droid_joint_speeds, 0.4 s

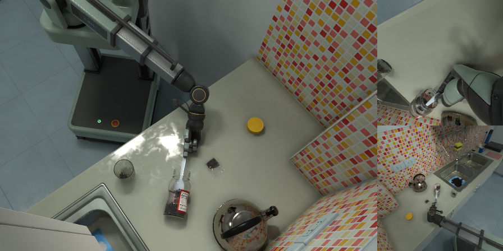R joints -63 76 105 105 -58 -60 -89, 527 505 908, 100 -6 4, 4 6 -100, 0, tips 15 39 124, 17 52 126, 6 45 64, -10 42 57. Torso joints 651. Camera 838 521 2004, -36 -2 -93, -13 99 3

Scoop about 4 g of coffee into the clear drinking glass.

[-0.21, -0.03, -0.022, -0.022, -0.04, -0.17, 0.16, 1.00, 0.000, 0.000, 0.000, 0.000, 0.000, 0.000, 0.000, 0.000, 0.000, 0.000, 0.000, 0.000, 0.000]
